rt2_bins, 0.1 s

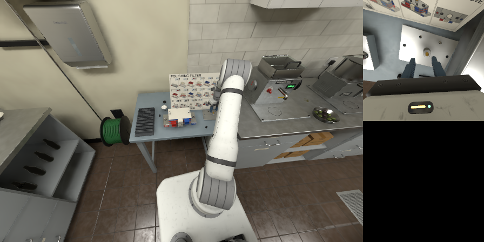R 609 -283 922, 0 0 -100, 13 -99 0, 40. Base. Camera -2 132 1620, 62 -15 -77, -23 -97 0

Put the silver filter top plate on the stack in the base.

0 130 126 126 128 128 128 162 128 128 128
